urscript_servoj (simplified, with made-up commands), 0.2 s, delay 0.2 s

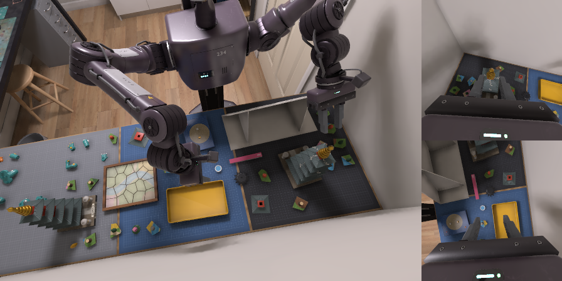R joints 139 25 -126 80 -67 57 -115, 545 -116 280, 0 33 -94, 99 -11 -4, 51. L joints -5 135 36 117 -64 15 -24, 520 273 347, 66 8 -75, 12 -99 0, 34. Torso joints 592. Base. Camera 713 -84 897, -39 1 -92, 21 97 -8
right: servoj([2.4313, 0.4434, -2.2011, 1.3981, -1.1690, 0.9897, -2.0081])
right: rq_move(136)
left: servoj([-0.0795, 2.3531, 0.6364, 2.0398, -1.1183, 0.2703, -0.4175])
left: rq_move(176)
set_torso([0.592])
set_base([0.000, 0.000, 0.0000])

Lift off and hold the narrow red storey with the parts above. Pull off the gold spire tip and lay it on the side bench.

right: servoj([2.1701, 0.5880, -1.9459, 1.4940, -0.9082, 0.8352, -1.8142])
left: servoj([-0.0781, 2.3516, 0.6368, 2.0419, -1.1185, 0.2690, -0.4155])
